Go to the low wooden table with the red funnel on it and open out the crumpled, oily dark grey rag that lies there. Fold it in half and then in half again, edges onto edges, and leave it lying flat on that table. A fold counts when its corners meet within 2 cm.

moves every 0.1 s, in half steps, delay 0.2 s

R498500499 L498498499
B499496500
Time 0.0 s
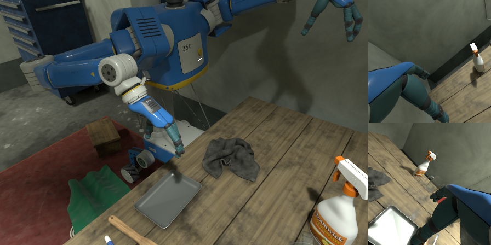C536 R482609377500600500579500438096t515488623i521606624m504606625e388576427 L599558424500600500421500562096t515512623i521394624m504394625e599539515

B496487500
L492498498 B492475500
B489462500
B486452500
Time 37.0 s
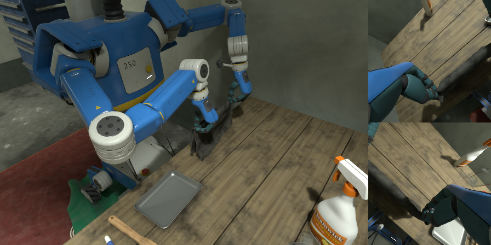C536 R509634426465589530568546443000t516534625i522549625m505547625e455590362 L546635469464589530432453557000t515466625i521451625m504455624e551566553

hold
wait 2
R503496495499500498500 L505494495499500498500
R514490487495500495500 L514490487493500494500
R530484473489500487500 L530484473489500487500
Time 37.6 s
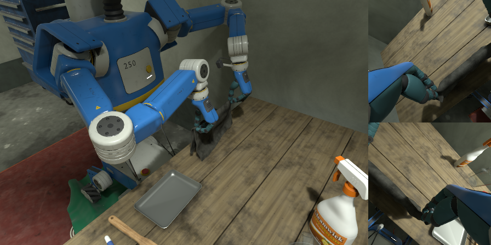C536 R509634425465589530568546443000t516534625i522549625m505547625e455590362 L546635469464589530432453557000t515466625i521451625m504455624e551566553

R543480462482500481500 L543482462484500481500
R554484453480500476500 L554484453480500476500
R560490448479500471500 L560488448476500473500
R563496444477500471500 L562494446475500470500
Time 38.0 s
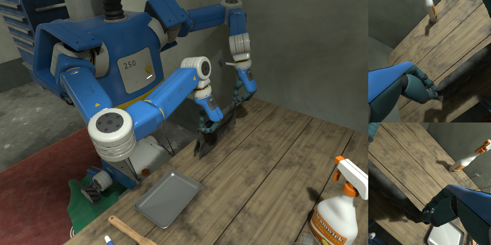C536 R516631420473594522572535440000t516534625i522549625m505548625e456586361 L553632463473594523428465560000t515466625i521451625m504455624e551566551

R563498444475500470500 L563498444475500470500
R562500446475500470500e502488499 L562500446475500470500e510526478
R565500445475500468500 L563500444475500468500e511530476
R565500445475500468500 L565500445475500468500e510534478
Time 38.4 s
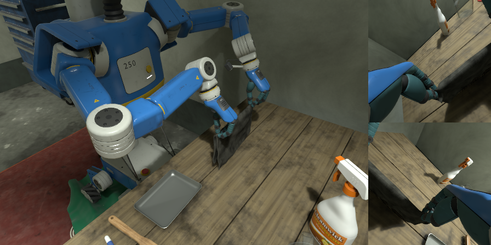C536 R528631410489599509576514437000t516534625i522549625m505548625e455584361 L565631454489599509424486564000t515466625i522450625m504455625e552569550

R563502444475500468500i495471483 L563502444475500470500e509542473
R562504446475500470500m501486491 L562502446475500470500i496527485e507546475
R560504448477500471500 L560504448475500470500e506548471
R554508453478500473500 L556510453478500473500
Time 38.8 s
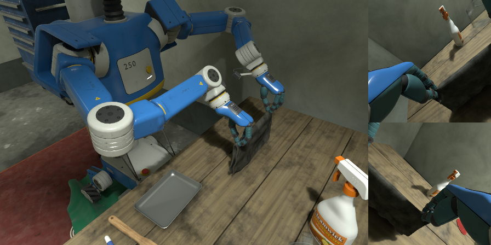C536 R543631397512599490576484437000t515535625i522550625m504548626e456583361 L580631440511599490424515564000t515465625i522450625m504455625e554576545

R548512459482500476500 L549514457482500476500
R536512468486500482500 L536512468486500482500
R522510479491500487500 L522508479489500489500
R509504490 L509502490493500494500
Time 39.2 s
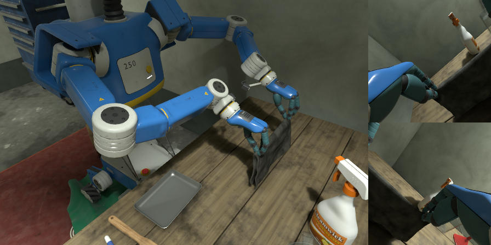C536 R555632387528593477572464441000t515535625i522550625m504548625e457585362 L592633431528593477428536560000t515465625i522450626m504455625e554585540

L501500496
hold
hold
hold
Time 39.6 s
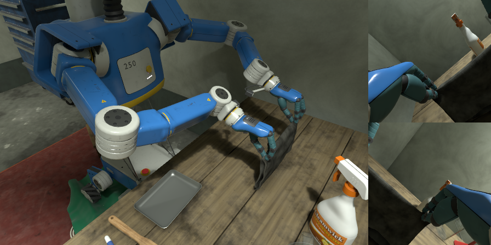C536 R558633385532591474570459442000t515535625i522550625m504548625e457586362 L594634429531591473430541559000t515465625i522450626m504455625e554587540

hold
hold
L498498501
hold
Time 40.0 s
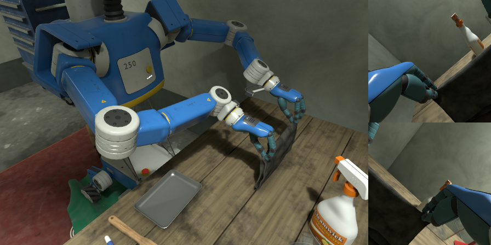C536 R558633385532591474570459442000t515535625i522550625m504548625e457586362 L594634429531591473430541559000t515465625i522450626m504455625e554587540

hold
hold
hold
hold
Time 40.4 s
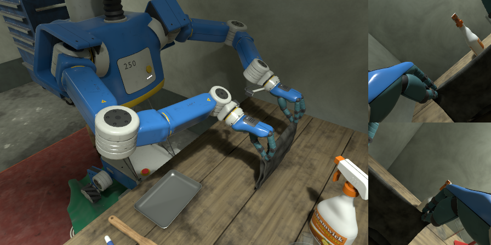C536 R558633385532591474570459442000t515535625i522550625m504548625e457586362 L594633429531591473430541559000t515465625i522450626m504455625e554587540

hold
hold
hold
hold
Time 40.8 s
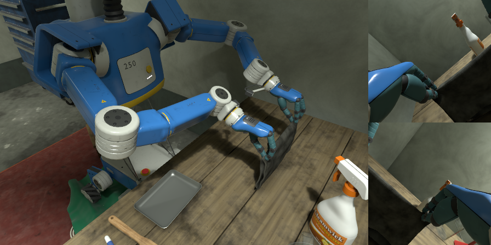C536 R558633385532591474570459442000t515535625i522550625m504548625e457586362 L594633429531591473430541559000t515465625i522450626m504455625e554587540

hold
R490496506497500495500 L490496508497500495500
R479496515492500492500e501504502 L479496515494500492500
R461504529491502489500e496512501 L463504529491500489500
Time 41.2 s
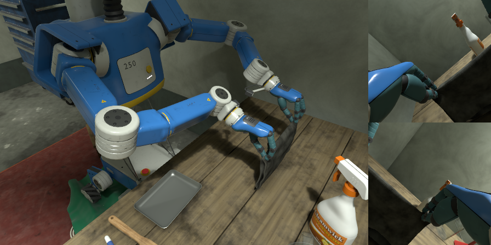C536 R558633385532591474570459442000t515535625i522550625m504548625e457586362 L594633429531591473430541558000t515465625i522450626m504455625e554587540

R447514542491500489500e491524502 L448516540491500489500
R436534551494500492500e490538506 L436534551492500490500
R433548554e493542511 L433546554
R429558557e492548514 L429556557
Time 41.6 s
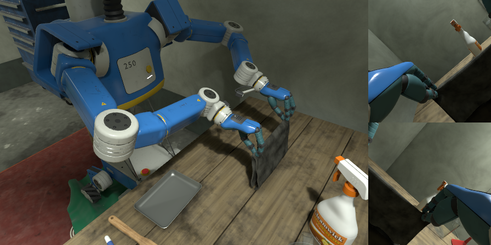C536 R549635392538587469567450445000t515535625i522550625m504548625e455590362 L585636436538587468433550556000t515465625i522449626m504455625e549590549

R429558557e493548517 L430558558
R429564555e491552518 L430564558
R433568554e494554523 L433568554
R438570552e493556527 L436570551
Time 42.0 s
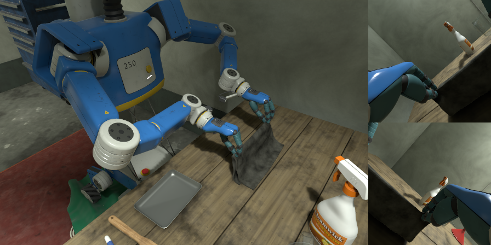C536 R537645402539587468567450445000t515535625i522550625m504548625e454597364 L574645446539586467434551555000t515465625i522449626m504455625e544594556

R441570550e492554529 L439570548
R447564542e491548527 L447564542
R456556534e491540525 L455556536
R469540523e493528517 L471540523
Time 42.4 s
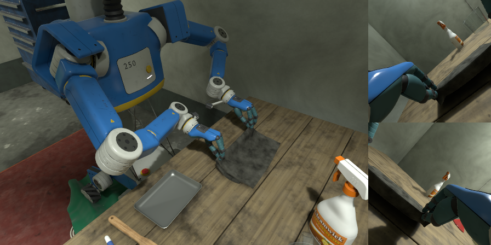C536 R524660413539587468567450445000t515535625i522550625m504548625e452610370 L560660457538586467434550555000t515465625i522449626m504455625e535601565

R482526514 L482526514
R492512506 L492512506
hold
R498502499
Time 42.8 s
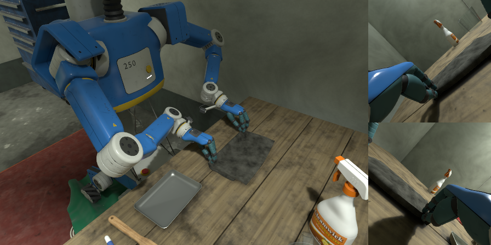C536 R520666416539587468567450445000t515535625i522550625m504548625e451614373 L556666460538586467434550555000t515465625i522449626m504455625e532604566

hold
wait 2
R498494499503500503500 L498494499503500503500
R498486499506500508500 L498486499508500508500
R498472499514500516500 L500472500514500516500
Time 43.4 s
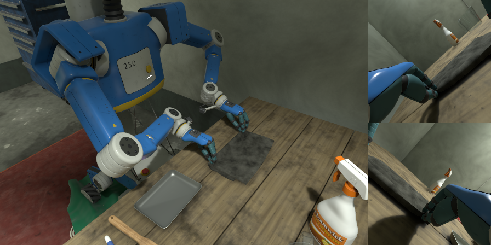C536 R520666417538587469567451444000t515535625i522550625m504548625e451614373 L556666460538587468433549556000t515465625i522449626m504455625e532603567

R498462499519500522500 L500460500518500524500
R498454499524500527500e499466475 L498454499524500527500
R498452499525500530500e502462476 L498452501525500530500
R498450499525500530500 L498452501527500530500
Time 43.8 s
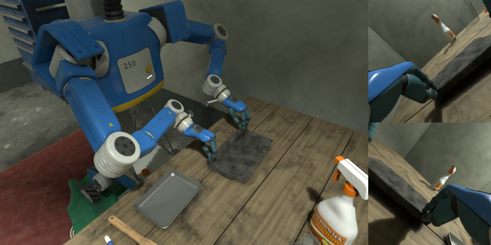C536 R519661417528593477572464440000t515535625i522549625m504548625e450611370 L556661461527593476428536560000t515465625i522449626m504455625e536597566

R496452501525500530500 L496452501527500532500
R493452504525500530500 L493452504527500532500
R490454508525500532500 L489454509527500532500e526446472
R485456510525500532500 L484456512527500530500e523454475
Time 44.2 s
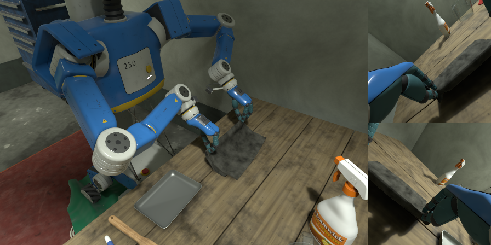C536 R518650418505600496577494436000t515535625i522549625m504548625e451604365 L555650462505600496423506564000t515465625i522450626m504455625e545581561

R482458514525500530500 L479458515525500532500e519458476
R479460515525500530500i495472484e509470490 L477458515525500532500
R479458515525500530500e514454487 L479458517525500530500
R479458515525500530500e514446487 L479460515525500530500
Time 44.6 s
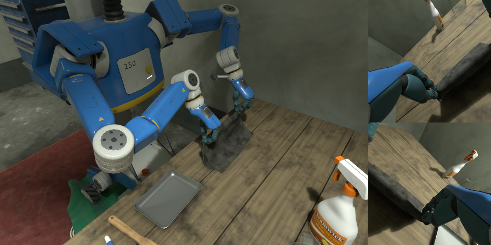C536 R515643421487599511576517437000t515534625i522549625m504548625e452601365 L552643464487599511424483563000t515465625i522450625m504455625e548573558

R479464515524500527500e511454489 L479464515523500529500
R482472512519500522500e508460492 L483470510519500522500
R488482507512500516500e507472496 L488480507513500514500
R493490504e503486497 L493490504506500508500
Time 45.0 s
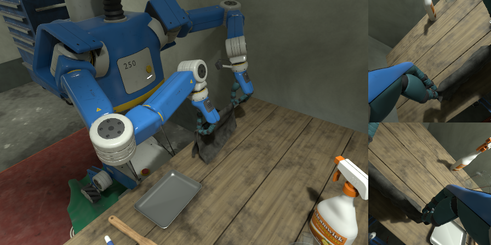C536 R511635424469591526570541442000t514534625i522548625m504547625e454592362 L547635468468591526430459559000t515466625i522450625m504456624e550568554

hold
hold
hold
hold
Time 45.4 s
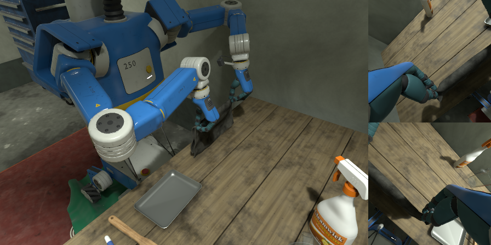C536 R510633425464589530568547443000t514534625i522548625m504547625e455588361 L546633469464588530432453557000t515466625i522450625m504456624e551567553

hold
R498502499 L498502499
hold
L498502501
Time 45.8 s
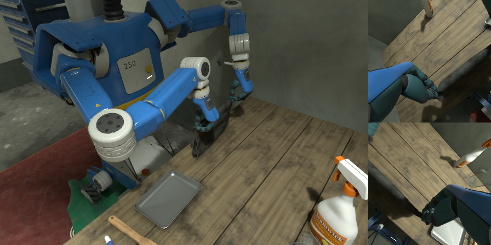C536 R510633425464589530568546443000t514534625i522548625m504547625e455588361 L546633469464588529432453557000t515466625i522450625m504456624e551567553

hold
hold
hold
hold
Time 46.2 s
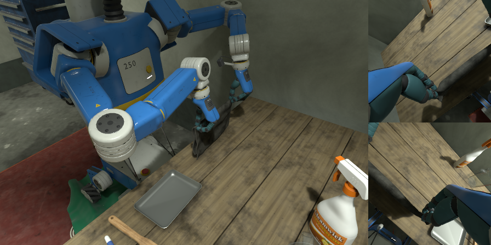C536 R510633425464589530568546443000t514534625i522548625m504547625e455588361 L546633469464588530432453557000t515466625i522450625m504456624e551567553

hold
hold
hold
hold
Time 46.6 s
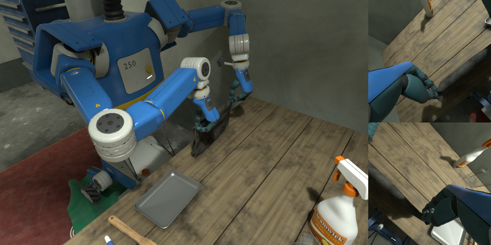C536 R510633425464589530568546443000t514534625i522548625m504547625e455588361 L546633469464588530432453557000t515466625i522450625m504456624e551567553

hold
hold
hold
hold
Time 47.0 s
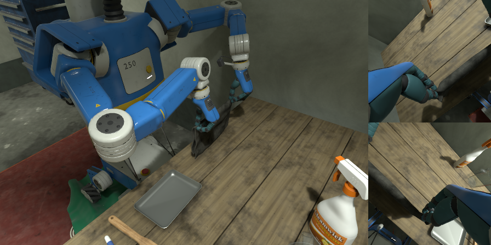C536 R510633425464589530568546443000t514534625i522548625m504547625e455588361 L546633469464588530432453557000t515466625i522450625m504456624e551567553

hold
hold
hold
hold
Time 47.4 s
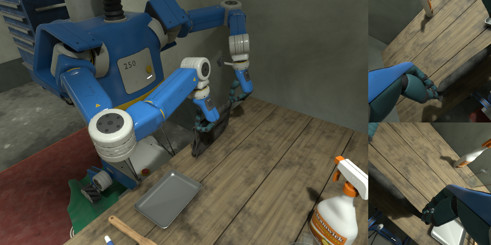C536 R510633425464589530568546443000t514534625i522548625m504547625e455588361 L546633469464588530432453557000t515466625i522450625m504456624e551567553

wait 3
R504504493503500503500 L506504493503500503500
R514510485505500503500 L516510486505500505500
R530522473506500508500 L530522473510500509500
R543534464508500510500 L542534462513500514500
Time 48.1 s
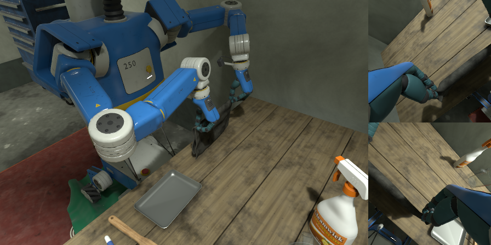C536 R510633424463588531567548444000t514534625i522548625m504547625e455588361 L547634468463588530433452556000t515466625i522450625m504456624e552569551

R554542454508500510500 L554542453514500516500
R560546448507500506500 L562546446514500516500
R563544444 L565544445512500516500
R561546444 L563546444511500513500
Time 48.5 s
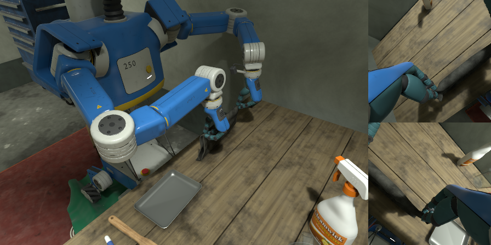C536 R519640417458584535564555446000t514534625i522548625m504547624e456590363 L556640461455581537438441552000t515466625i522451625m504456624e557578537

R559552450 L560552448508500508500
R555560451 L557562451505500503500
R551568456 L554568454504500501500
R549568457 L549568457502500501500
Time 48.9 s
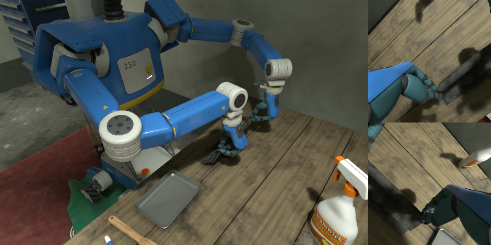C536 R530648408457583536564556447000t514534625i522548625m504547624e459592366 L567648451448574543444433548000t515466625i522451625m504456624e559584524

R541562463 L541562463
R533552470 L533552472500500500500
R522538481 L522536481
R511522491 L511522491
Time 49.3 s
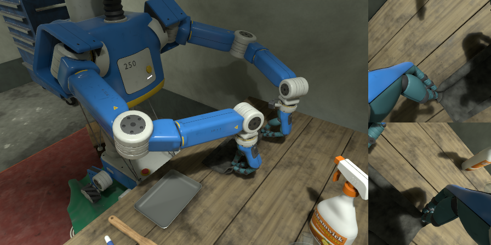C536 R541661399457583536564556447000t514534625i522548625m504547624e464596372 L577661443446572544445431546000t515466625i522451625m504456624e557591509

R503510497 L503510497
hold
hold
hold
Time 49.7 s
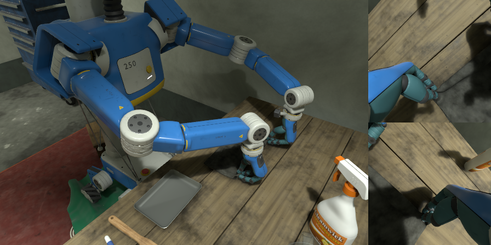C536 R544666396457583536564556447000t514534625i522548625m504547624e466598375 L581667440446572544445431546000t515466625i522451625m504456624e556593503

hold
L498498501
R496496501 L498496501
hold
L496498501
hold
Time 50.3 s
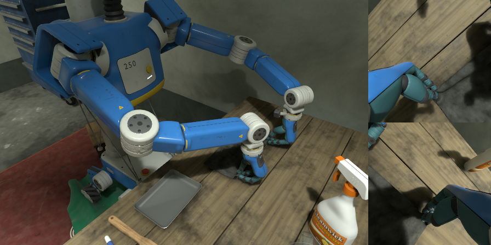C536 R544666397458583536564555447000t514534625i522548625m504547624e466598375 L581666440447572544445431546000t515466625i522451625m504456624e556593503

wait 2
R495492503 L495490505499500498500
R490482508e503490497 L489480509496500493500
R482464514e497484489 L481462516489500487500
R474450520e490482483 L474450520486500484500
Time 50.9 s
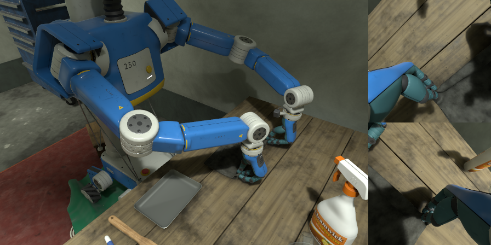C536 R544666397458583536564555447000t514534625i522548625m504547624e466598375 L580666440447572544444431546000t515466625i522451625m504456624e556593504

R467442524e485484479 L468440525484500483500
R464440527499500498500e483482477 L463440529488500484500
R461438531495500495500 L461438531489500487500
R458438532494500492500 L460440533491500489500e500464554
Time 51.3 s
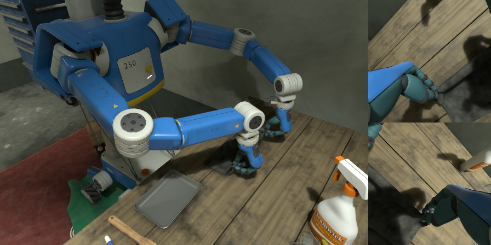C536 R540657400458584535564555447000t514534625i522548625m504547624e463594370 L576658443455581537438441552000t515466625i522451625m504456624e558588518

R456440534492500492500 L460442535492500492500
R456446534492500492500 L458446532492500492500
R458452534492500492500 L458454532492500492500
R458458532494500490500 L460460533492500492500
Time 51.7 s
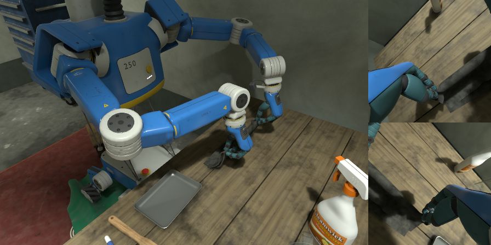C536 R532645406462587532567549444000t514534625i522548625m504547625e459590365 L569646450462587531433451556000t515466625i522451625m504456624e558581531

R461466531494500490500 L465466530494500492500
R466474526492500492500 L468472527494500492500
R474482520493500494500 L474482518494500492500
R482488512495500497500 L484488512
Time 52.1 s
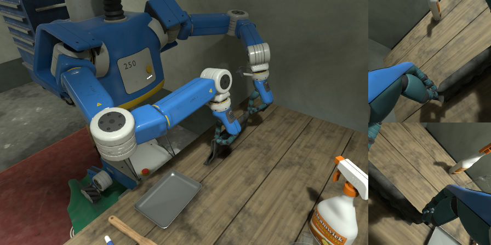C536 R524636413469591527570541442000t514534625i522548625m504547625e456587361 L561637456468591526430459558000t515465625i522450625m504456624e555574544

L490494506499500498500
L495498503
hold
hold
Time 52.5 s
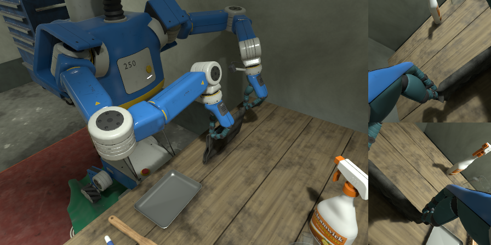C536 R521634415472593524571537440000t514534625i522548625m504547625e456586361 L559635458471593524429463559000t515465625i522450625m504455624e554572546

hold
hold
hold
L500500500
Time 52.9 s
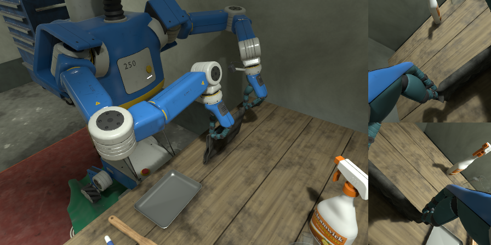C536 R521634415471593524571537440000t514534625i522548625m504547625e456586361 L559635458471593524429463559000t515465625i522450625m504455624e554572546

hold
L498500499
hold
hold
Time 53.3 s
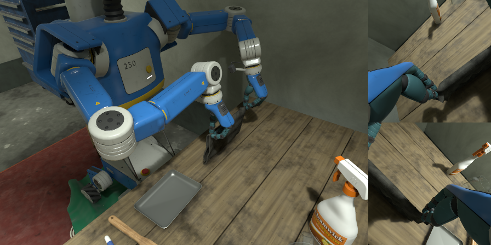C536 R521634415471593524571537440000t514534625i522548625m504547625e456586361 L559635458471593524429463559000t515465625i522450625m504455624e554572546

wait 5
R498504501 L498504501
R496508501 L498508501
R493514504 L495512503
R490516506 L490514506
R487516509 L487512509
R485512510 L485510510
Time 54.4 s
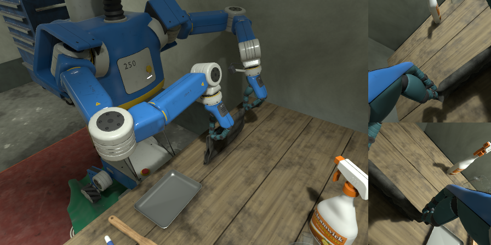C536 R521635415471593524571537440000t514534625i522548625m504547625e455587361 L559637458471593524429463559000t515465625i522450625m504455624e554573546

R487510511 L487508509
R490506508 L490506508
R493504504 L495504505
hold
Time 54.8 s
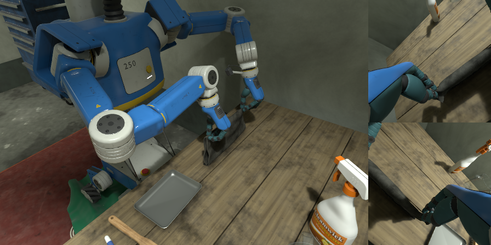C536 R519638417471593524571537440000t514534625i522548625m504547625e455589361 L556639460471593524429463559000t515465625i522450625m504455624e553573548

L498500501
R498500499
hold
hold
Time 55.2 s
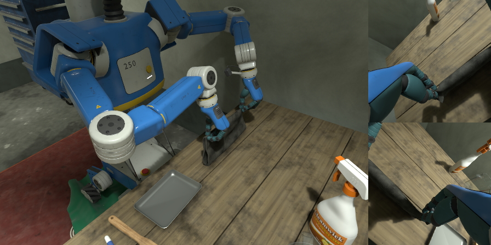C536 R518638418471593524571537440000t514534625i522548625m504547625e455589361 L556640461471593524429463560000t515465625i522450625m504455624e553573548

hold
hold
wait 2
R493500504
R490500508 L495498503
